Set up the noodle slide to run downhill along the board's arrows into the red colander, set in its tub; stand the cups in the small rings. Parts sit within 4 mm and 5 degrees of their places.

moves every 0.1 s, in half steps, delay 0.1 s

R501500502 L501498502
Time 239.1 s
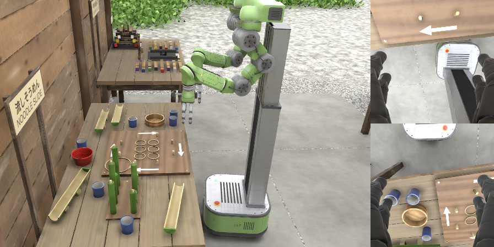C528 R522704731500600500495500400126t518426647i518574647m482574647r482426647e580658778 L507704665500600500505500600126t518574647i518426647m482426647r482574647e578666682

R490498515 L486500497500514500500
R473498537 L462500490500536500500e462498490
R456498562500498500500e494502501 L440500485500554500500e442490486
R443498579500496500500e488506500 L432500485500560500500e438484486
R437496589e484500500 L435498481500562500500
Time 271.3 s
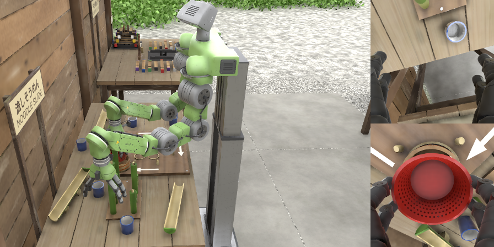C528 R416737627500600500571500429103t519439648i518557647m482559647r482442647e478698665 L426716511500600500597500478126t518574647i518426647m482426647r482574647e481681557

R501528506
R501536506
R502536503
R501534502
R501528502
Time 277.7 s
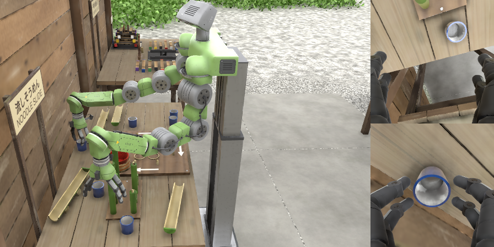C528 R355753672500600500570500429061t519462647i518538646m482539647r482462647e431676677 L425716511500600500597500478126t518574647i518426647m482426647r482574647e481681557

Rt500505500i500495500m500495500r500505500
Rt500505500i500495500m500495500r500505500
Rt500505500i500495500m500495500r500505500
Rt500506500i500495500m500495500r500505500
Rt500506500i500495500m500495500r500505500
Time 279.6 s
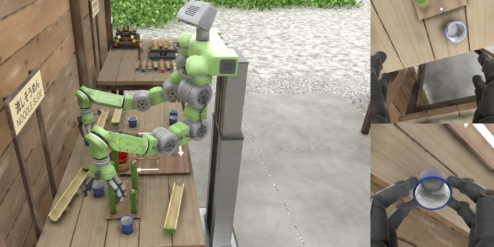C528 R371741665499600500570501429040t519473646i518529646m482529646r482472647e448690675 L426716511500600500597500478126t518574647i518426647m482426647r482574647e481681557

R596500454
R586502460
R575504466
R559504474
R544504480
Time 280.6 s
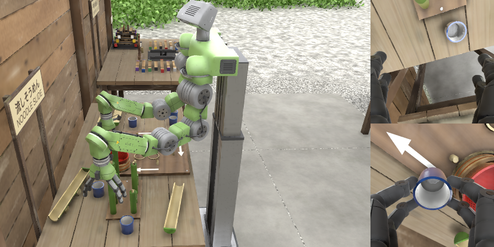C528 R399741651500600500570500429040t519473646i518529646m482529646r482472647e471700672 L425716511500600500597500478126t518574647i518426647m482426647r482574647e481681557

hold
R503492501e500490500 L504492502
R503480501e497476499 L501480502e497480499
R501464502e497462499 L501464502e497466499
R502458503e497456499 L502458503e497460499
R502460503e498460501 L504460502e499464498
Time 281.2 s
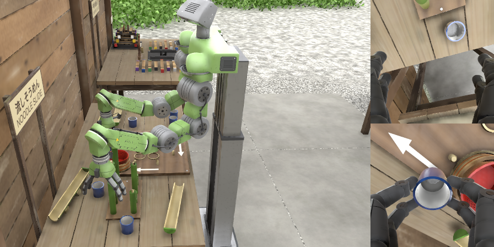C528 R399739651500600500570500429040t519473646i518529646m482529646r482472647e471696672 L425713511500600500597500478126t518574647i518426647m482426647r482574647e481677557

R504476502e497478499 L504476502e500478500
Re497494499
hold
hold
R501498502
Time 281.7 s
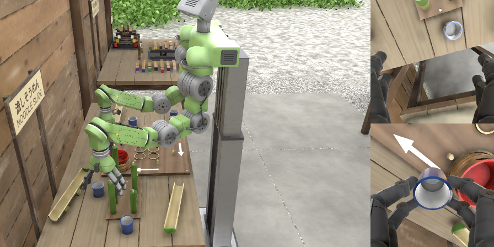C528 R400732651500600500570500429040t519473646i518529646m482529646r482472647e471691672 L426707511500600500597500478126t518574647i518426647m482426647r482574647e481672557

hold
B497498500
B488492500
B476483500
B464475500
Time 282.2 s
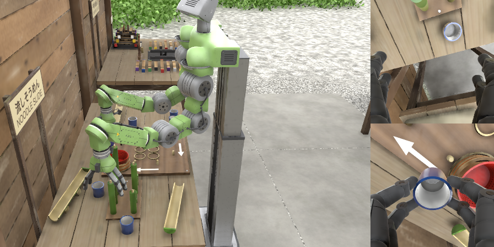C528 R401733652501600500570500429040t519473646i518529646m482529646r482472647e472691673 L427708512500600501597500478126t518574647i518426647m482426647r482574647e483672558

B456469500
B450465500
B448463500
B448464500
B453467500
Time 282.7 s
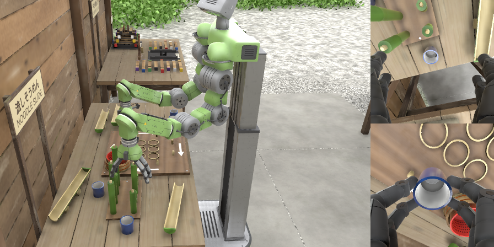C528 R425732672500600500570500429040t519473646i518529646m482529646r482472647e494691691 L451707532500600500597500478126t518574647i518426647m482426647r482574647e504672576

B461472500
B471479500
B483488500
hold
hold
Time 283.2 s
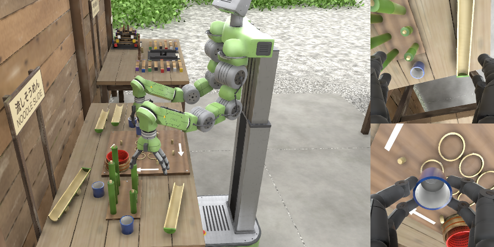C528 R440732685499600499570500429040t519473646i518529646m482529646r482472647e510691705 L466706545499600500597500478126t518574647i518426647m482426647r482574647e521672590

hold
hold
hold
hold
hold
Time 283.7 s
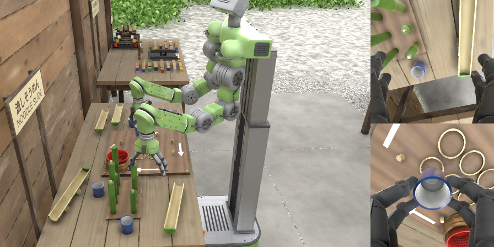C528 R439733684500600500570500429040t519473646i518529646m482529646r482472647e510691705 L465707543500600500597500478126t518574647i518426647m482426647r482574647e521672590

hold
hold
hold
R501522502
R503544505
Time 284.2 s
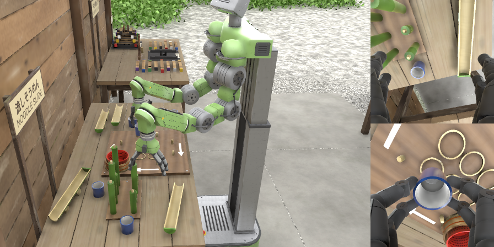C528 R439733684500600500570500429040t519473646i518529646m482529646r482472647e510691705 L465707544500600500597500478126t518574647i518426647m482426647r482574647e521672590

R505556504
R502552503
R501538502
R501520502
hold
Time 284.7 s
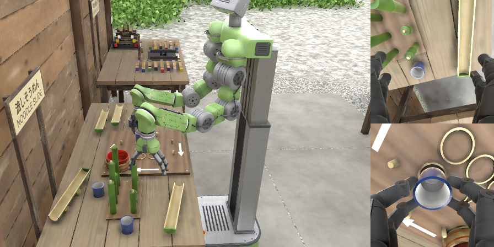C528 R439745684500600500570500429040t519473646i518529646m482529646r482472647e512696705 L465707544500600500597500478126t518574647i518426647m482426647r482574647e521672590

hold
hold
R502500503
R503504505
R503512505
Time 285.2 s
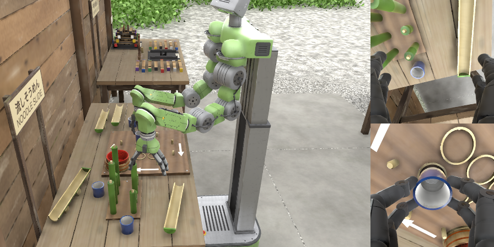C528 R439745684500600500570500429040t519473646i518529646m482529646r482472647e512696706 L465707544500600500597500478126t518574647i518426647m482426647r482574647e521672590

R504520502
R503518501
R503512501
R501504502
hold
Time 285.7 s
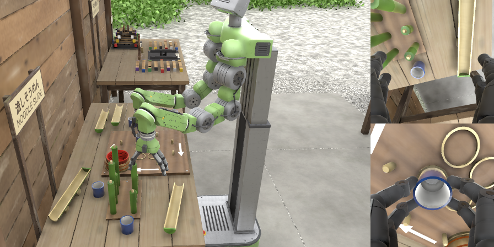C528 R439750685500600500570500429040t519473646i518529646m482529646r482472646e513697706 L465707544500600500597500478126t518574647i518426647m482426647r482574647e521672590

R501500502
hold
Rt499507499i501490498m501490498r501510498
Rt500502499i500497499m500496499r500503499
Rt500499500i500501500m500501500r500499500
Rt500499500i500501500m500501500r500499500
Rt500498500i500502500m500502500r500499500
Rt500498500i500502500m500502500r500498500
Rt500496500i500504500m500504500r500496500
Rt500497500
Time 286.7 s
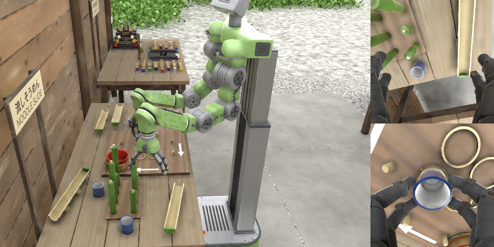C528 R439750685500600500570500429047t519469647i518532646m482533646r482468647e513698706 L465707544500600500597500478126t518574647i518426647m482426647r482574647e521672590

Ri500502500m500501500
Rt500499500
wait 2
R501476502 L485508498500522500500t500494500i500506500m500506500r500494500
R501452506500498500500 L468520494500544500500t500489500i500511500m500511500r500489500e473512486
R503444521500494500500e496486500 L458528493500554500500t500489500i500512500m500512500r500488500e468510486
R508454540500490500500e503488512 L458530493498556501500t500491500i500511500m500511500r500489500e471510487
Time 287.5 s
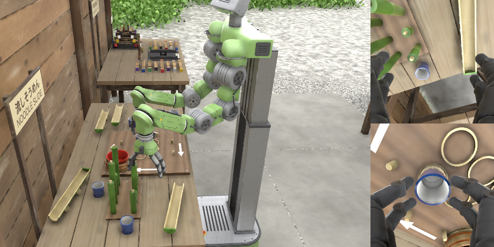C528 R439745685500600500570500429051t519467647i518534646m482534646r482466647e512696706 L462709543500600500593500464119t518568647i518432647m482432647r482568647e518673588

R511462565500482500500e510486520 L458534493498558501500t500494500i500511500m500511500r500489500
R512468589500474500500e507488515 L458536493499556503500t500495500i500511500m500511500r500489500e469512488
R515480606500470500500 L460544496499550503500t500495500i500511500m500511500r500489500
R516486612500468500500 L466550497498540501500t500493500i500511500m500511500r500489500
R515492615502466499500 L480546498498524501500t500492500i500511500m500511500r500489500
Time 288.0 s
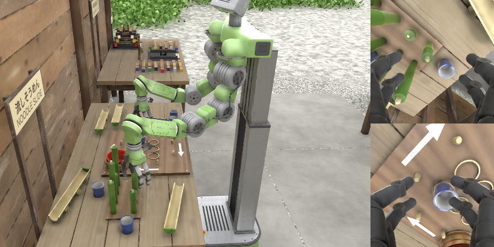C528 R441736702499600499582500443051t519467647i518534646m482534646r482466647e516694712 L451719541501600501566500425090t518556647i518450647m482450647r482550647e511676585

R515494615502466499500 L493540500498510501500t500491500i500512500m500512500r500488500
R515496615502466499500 L501522502t500491500i500512500m500512500r500488500
R516498616502466499500 L502508503t500491500i500512500m500512500r500488500
R518500615502466499500 Lt500492500i500511500m500511500r500489500
R517500613502466499500 Lt500490500i500506500m500506500r500494500
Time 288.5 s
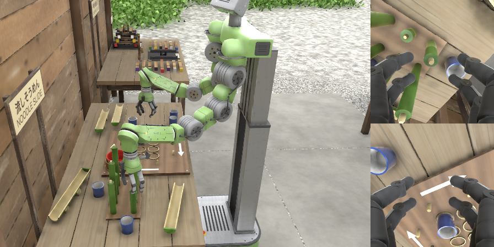C528 R445735731500600499595500469051t519467647i518534646m482534646r482466647e518691719 L448728540500600500557500418059t518542647i518467647m482467647r482533647e509680585

R514500613503468501500 Lt500488500i500504500m500504500r500496500
R514500608501468502500 Lt500495499i500502499m500502499r500498499
R514498597501472502500 Lt500493498i500514496m500514496r500486496
R511496584503476501500 Lt500497500i500501500m500501500r500499500
R510498567502480499500 Lt500496499i500504499m500504499r500496499
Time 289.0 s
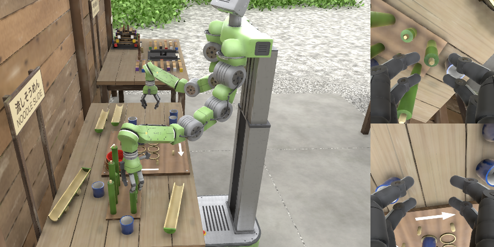C528 R448735757500600499600500495051t519467647i518534646m482534646r482466647e517688728 L448728540500600500557500418040t518530646i518474646m482474646r482526646e509680585

R508500551502484499500e491482520 Lt500489498i500511497m500511497r500489497e497502499
R505500527 Lt500498501i500496501m500496501r500504501
L502498499
R503498501501500502500
Lt500502500
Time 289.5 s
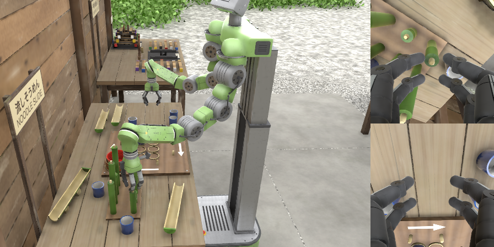C528 R449735770501600500600499508051t519467647i518534646m482534646r482466647e515685732 L448728540500600500557500418025t518522646i518482645m482482645r482518645e509680585

hold
L503502501t500496500i500503500m500503500r500497500
L501518502t500495500i500505500m500505500r500495500
L502538503t500495500i500505500m500505500r500495500
L502560503t500495500i500505500m500505500r500495500
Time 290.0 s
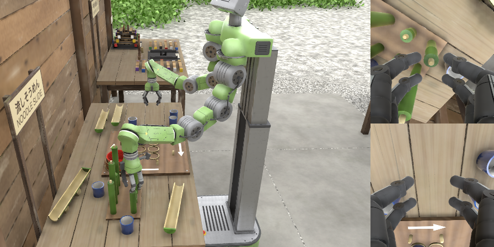C528 R450735770500600500600500508051t519467647i518534646m482534646r482466647e515685732 L448729540500600500557500418029t518522647i518477647m482477647r482523647e509681585

L501572502t500495500i500505500m500505500r500495500
L502562499t500495500i500505500m500505500r500495500
L502540499t500495500i500505500m500505500r500495500
L503518501t500495500i500505500m500505500r500495500
Lt500495500i500505500m500505500r500495500
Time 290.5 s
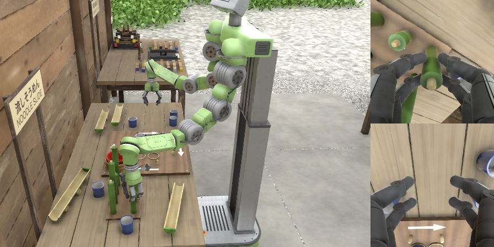C528 R449735770500600500600500508051t519467647i518534646m482534646r482466647e515685732 L448744540501600500557500418014t518514647i518485647m482485647r482515647e510686585

Lt500495500i500505500m500505500r500495500
L501498502t500495500i500505500m500505500r500495500
Lt500499500i500505500m500501500r500495500
Lt500499499i500502499m500502499r500498499
Lt500488494i500517491m500518491r500483491
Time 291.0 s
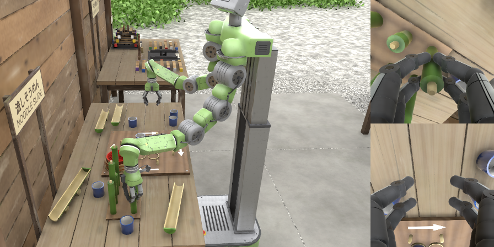C528 R450735770500600500600500508051t519467647i518534646m482534646r482466647e515685732 L448745540500600500557500418002t519508647i518490647m482490647r482509647e510686586

Lt500477487i500531480m500533480r500469480
Lt500472481i500538471m500539471r500462471
Li500537472
L503494501t499474483i500537473m500536473r500464473
L503472501m500535474
